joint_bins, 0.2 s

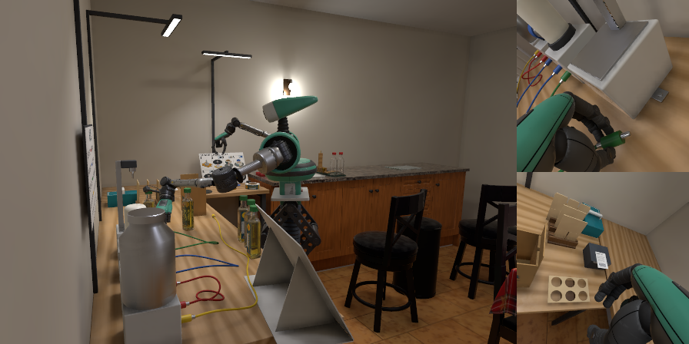R joints 110 89 -84 113 -97 79 -153, 445 -390 350, 0 1 -100, 100 -4 0, 31, tips 15 24 124, 24 70 125, 6 70 125, -10 40 66, -21 39 60. L joints 66 37 -72 67 37 -104 123, 558 361 61, 2 4 -100, 13 -99 -4, 11, tips 15 -33 124, 24 -59 125, 7 -59 125, -10 -40 59, -21 -39 54. Torso joints 333. Base. Camera -48 1788 547, 11 -98 -15, -99 -11 1

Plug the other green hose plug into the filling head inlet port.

128 128 128 128 128 128 128 83 128 128 128 128 128 128 128 128 128 128 128 128 128 128 128 132 132 132 137 129 119 125 0 128 128 128 128 128 128 128 128 128 128 128 127 128 127 127 128 128 128 128
